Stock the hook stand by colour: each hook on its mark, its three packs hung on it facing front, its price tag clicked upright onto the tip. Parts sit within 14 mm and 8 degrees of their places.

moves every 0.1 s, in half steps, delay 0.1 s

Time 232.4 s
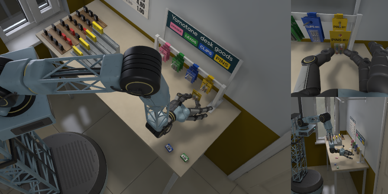C560 R572782412570529566569500427027t500473676i530595676m500523678r470595677e502649358

Ri500507496r500507496
Ri500508496m500494498r500509495
Ri500507496r500507496
R500498500
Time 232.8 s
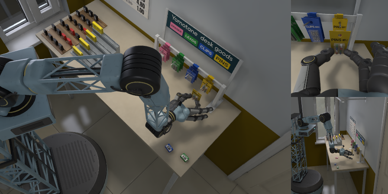C560 R572782412570529566568500427028t500472676i530601673m500523678r470602673e502649358

R507490507500504500500
R514480515501506498500i500502499r500502499
R517480521t500505499m500493498
R518488520501504498500t500504499
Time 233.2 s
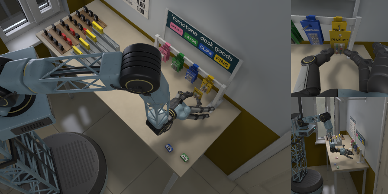C560 R574780414572528564567500425028t500472676i530605671m500523678r470605671e502647359

R521496519
R521500519
R524500524
R528502527
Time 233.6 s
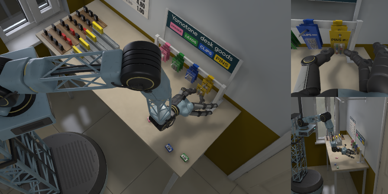C560 R577779418573527563566500425028t500472676i530606671m500523678r470605671e502647361

R528504527
R520506521
R511502512
hold
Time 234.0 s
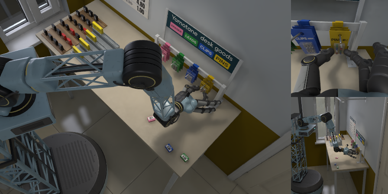C560 R583780423572527563566500425028t500472676i530606671m500523678r470605671e503649364

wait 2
Rt500503499m500495498
Rt500501500m500498500
Rt500499500m500501500
hold
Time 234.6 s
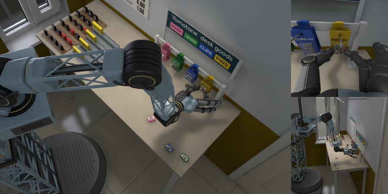C560 R583780423573527563566500424029t500472676i530606671m500523678r470605671e503649365

Rt500499500m500501500
Rt500499500
Rt500497500m500503500
Rt500495500i500505497m500506500r500505497
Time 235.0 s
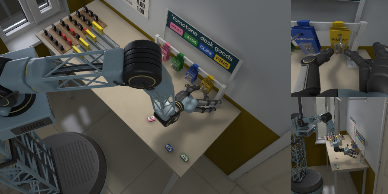C560 R583780423573527563566500424031t500470676i530606671m500525679r470605671e503649365

Rt500496500i500512492r500512492
Rt500499500i500514490r500514491
R498500499i500513490m500501499r500513491
R490500490t500498499i500509493m500503499r500509493
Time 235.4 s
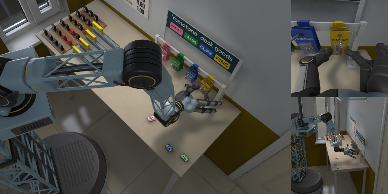C560 R583780423573527563566500424041t500466676i530615665m500530679r470615665e503649365

R480500479t500497500m500504500
R475500473i500503498r500503497
R476500476t500498500i500501499m500502500
R483500486
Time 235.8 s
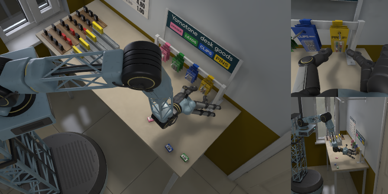C560 R580779420573527563565500424046t500465676i530624657m500533678r470624658e503649362

Rr500503497
Ri500503497
hold
R500500500499500502500
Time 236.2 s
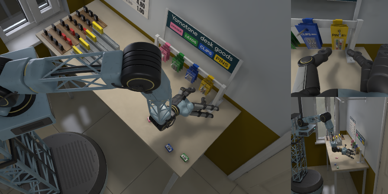C560 R578779418573528563566500424047t500464676i530622660m500534678r470622660e502648361

R497500498499502504500
R494500498502506511500r500504496
R491502496503512519500
R489500495503516527500
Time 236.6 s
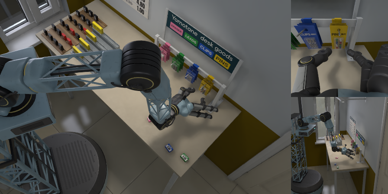C560 R577780417573531561563504423047t500464676i530622659m500534678r470622660e502647361

R486500493506520533500r500503497e483452510
R481502492506524541500e479446510
R477502491507528546500e475442507
R472502488507532549500
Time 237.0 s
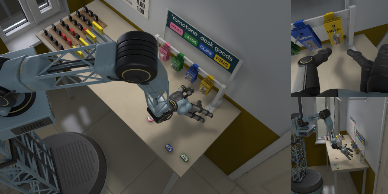C560 R574781416572546552547522415047t500464676i530623659m500534678r470621660e499638362

R467504484508536552500r500503497
R464506485508536552500
R460506484506538551500
R455508484506538551500r500503497
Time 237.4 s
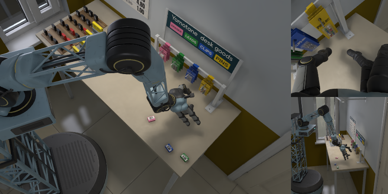C560 R567782412563567539514540409047t500464676i530623659m500534678r470620661e494627362

R451510486505540549500
R451512483505542549500
R445514484504542547500r500503497
R442516482504544547500
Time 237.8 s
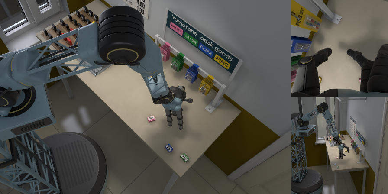C560 R556785409546585527473542414047t500464676i530623659m500534678r470619662e489620364

R436520480502544546500r500503497
R433520480501546544500r500507494
R430524478499546543500
R427526479497546542500
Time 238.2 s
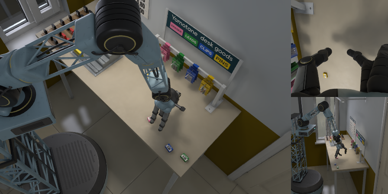C560 R542789405525595518435530430047t500464676i530623659m500534678r470619662e487616369

R429528480498542538500
R433528480497538532500e507510529
R440526480498534528500e508514520
R448524483497528522500e507514517
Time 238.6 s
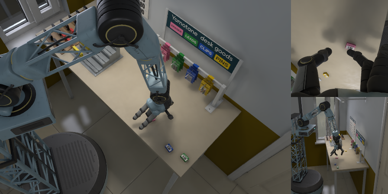C560 R529794401507599513414513450047t500464676i530623659m500534678r470625657e487617376

R461518490497520518500e506512516
R472512491498514510500
R485506494498508506500
hold
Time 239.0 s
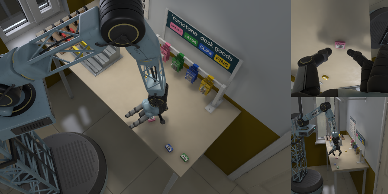C560 R520798398497599512406501466047t500464676i530623659m500534678r470625657e489619379

hold
hold
hold
R504512498
R507524497500502500500
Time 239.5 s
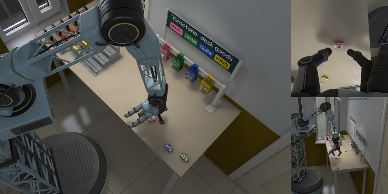C560 R519798398496599511406500466047t500464676i530623659m500534678r470625657e489619380

R505532496
R504530498500502500500
R503526500500502500500
R503524500t500502500i500502498m500498500
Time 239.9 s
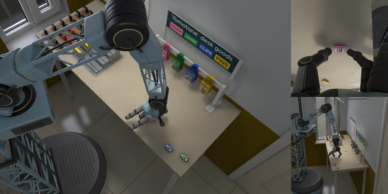C560 R520804398496599511406500467047t500464676i530623659m500534678r470625657e492624379

R500518500t500505500m500495500
R498512499
Rt500505500m500495500
Rt500505500m500495500
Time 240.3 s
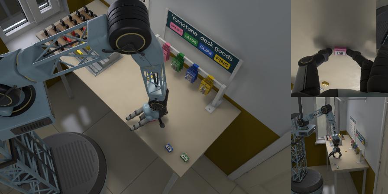C560 R521806398496599512405500468043t500465676i530622660m500532678r470625657e493627379

R497510500t500505500
Rt500505500m500496500
R496510499t500506500m500496500
R496508499500500503500
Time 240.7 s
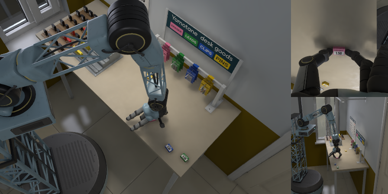C560 R521806398497599512405501468037t500467676i530622660m500527678r470625657e493626379

R496490499t500501499m500499500
R495470504500498500500t500504499i500501499m500496499r500498501
R499452516500490493500i500498502m500494498r500495505
R498446528502480487500t500505499i500496504m500493498r500493506
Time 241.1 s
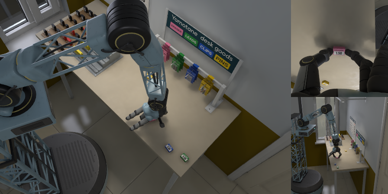C560 R521804398497599512406501467036t500468676i530621660m500527678r470624657e492624379

R500450539501472481500t500504499i500496503m500494499r500492506
R501456547501466474500i500496503r500492506
R499456558503460468500i500496503m500494498r500493505
R498454562504456463500i500494504r500492505
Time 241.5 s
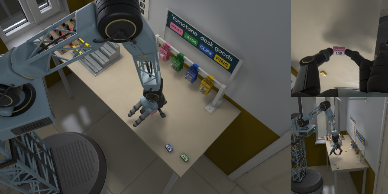C560 R521794405508599513414514451034t500468676i530616664m500526678r470615665e486615380

R497456564504454459500e480472498
R498458567504454456500
R496462565505454455500i500496503r500497502
R498466562505456455500i500496503
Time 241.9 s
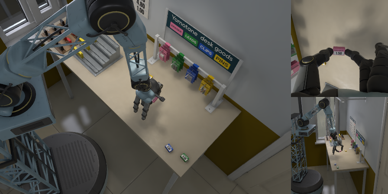C560 R521785418530593521441535427034t500468676i530611668m500526678r470608669e481609381

R497470561505458455500
R497474561504458452500i500499500
R497476561501460450500e514526544
R498478559501462450500e517536556
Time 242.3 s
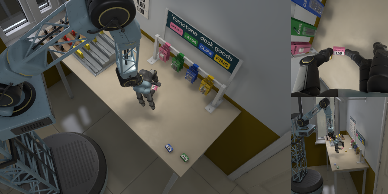C560 R521778431549580535480549415034t500468676i530607671m500526678r470606671e481609384

R495482560499464448500i500498501
R496484558498466447500
R497488557497468444500
R499490558496468443500
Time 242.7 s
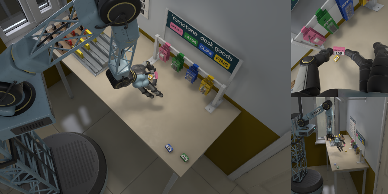C560 R521773444563560549521547415034t500468676i530606670m500526678r470606671e484617396

R497492557493472444500
R497492557493474444500e512574577
R497494549492478448500
R499496543493480454500
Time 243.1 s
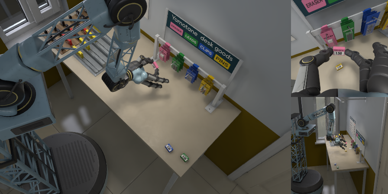C560 R520770456570537561554528421034t500468676i530605671m500526678r470606671e488630410

R500498534495484462500
R501500527496488468500
R501500520497492476500
R500500514497494483500
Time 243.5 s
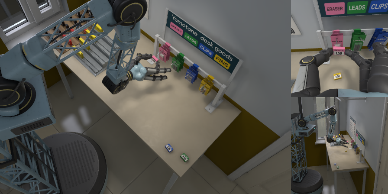C560 R520769464570521568569507428034t500468676i530605671m500526678r470606671e488640420

R500500507
hold
Rt500503499i500502499m500496499r500501499
Ri500503498r500502498
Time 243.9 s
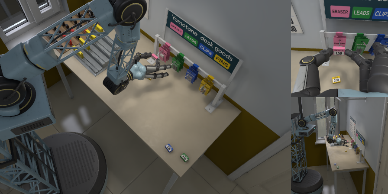C560 R520768466569517570571500430034t500468676i530605671m500526678r470606671e488642423

Ri500504498r500503498
Ri500503498r500503498
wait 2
R503490502501500498500
R507480505
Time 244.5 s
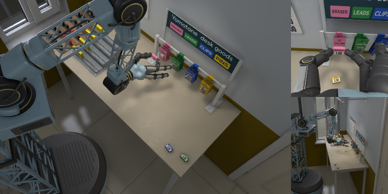C560 R520768466569517570571500429035t500468676i530609669m500526678r470609668e488642423

R510482507
R510492510e493490507
R512498511
R510500510
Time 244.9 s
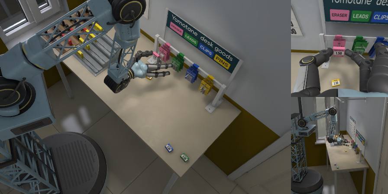C560 R522765468570516570571500429035t500468676i530609668m500526678r470609668e487640423

R507500505
hold
hold
hold
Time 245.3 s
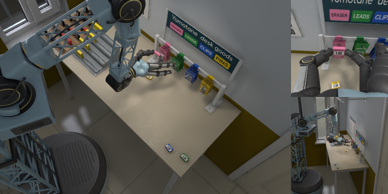C560 R523766469570516570571500429035t500468676i530609668m500526678r470609668e487639423

hold
R503500502
R505500506t500504499m500494498
R507500507i500498501r500499501
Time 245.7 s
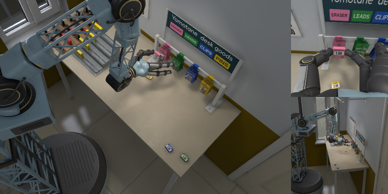C560 R523766469570516570571500429035t500468676i530609668m500526678r470609668e486639423

R507500507i500497502r500498502
Rr500497502
Ri500497502m500493499r500496502
Rt500505499i500496502m500492498r500495503
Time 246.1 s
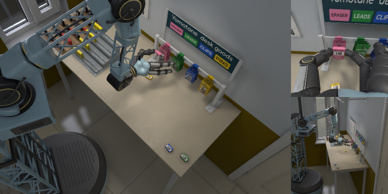C560 R524766470570516570571500429034t500468676i530607670m500526677r470608670e486639424

Rt500506499i500494503m500491498r500494503
Rt500508498i500493504m500489497r500493504
R498500499i500493504m500487496r500493503
R496500495t500509498i500494503r500495503
Rt500507498m500489497r500496502
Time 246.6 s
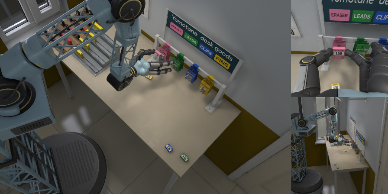C560 R524766470570516570571500429033t500469676i530600674m500525677r470599674e486639424

Rt500505499m500493498
Rm500492498r500499500
Rt500506498m500490497
Rt500505499m500492498
R500500500t500502499m500497499
R502500501t500499500m500501500
hold
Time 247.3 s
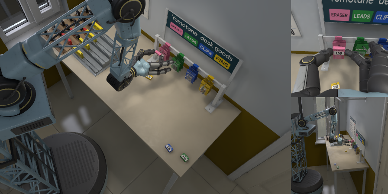C560 R524766470570516570571500429035t500468676i530596676m500526678r470596676e487639423

hold
R490500490
R478498480t500498500m500502500
R472498473t500494500i500505497m500507500r500505498
R477500477i500516491m500509500r500517491
